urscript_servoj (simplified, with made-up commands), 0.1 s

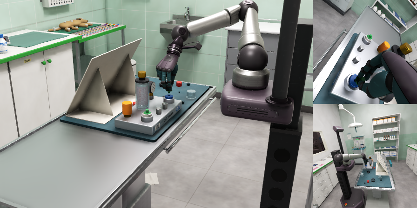R joints 77 66 89 122 -38 48 -53, 386 46 121, 0 4 -100, 15 99 4, 5, tips 15 36 124, 23 55 126, 7 57 124, -10 42 56, -22 42 51. Torso joints 741. Base. Camera -77 1448 635, 32 -87 -37, -94 -35 0
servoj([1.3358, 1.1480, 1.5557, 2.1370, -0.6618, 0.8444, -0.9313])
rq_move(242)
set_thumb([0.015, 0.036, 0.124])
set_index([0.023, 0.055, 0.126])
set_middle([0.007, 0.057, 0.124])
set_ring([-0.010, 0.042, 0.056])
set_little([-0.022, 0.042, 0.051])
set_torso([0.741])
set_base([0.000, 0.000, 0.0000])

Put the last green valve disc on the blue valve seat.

servoj([1.3238, 1.1499, 1.5470, 2.1443, -0.6659, 0.8242, -0.9238])
rq_move(255)
set_thumb([0.016, 0.043, 0.122])
set_index([0.022, 0.050, 0.124])
set_middle([0.006, 0.055, 0.123])
set_base([0.000, 0.000, 0.0001])
